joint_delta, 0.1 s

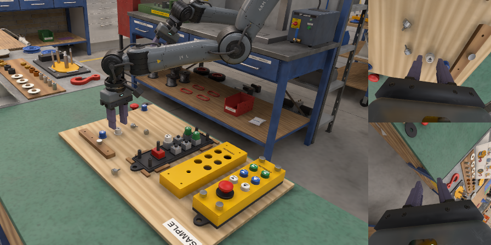R joints 1 15 -21 109 -27 -69 121, 489 -117 184, 52 15 -84, 77 35 53, 38. L joints 19 2 7 65 1 -84 -42, 534 301 57, 0 -1 -100, 56 83 0, 37. Torso joints 652. Base. Camera 239 1216 565, 7 -88 -47, -99 -10 5

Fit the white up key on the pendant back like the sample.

L502501497491501505501500 B500500500
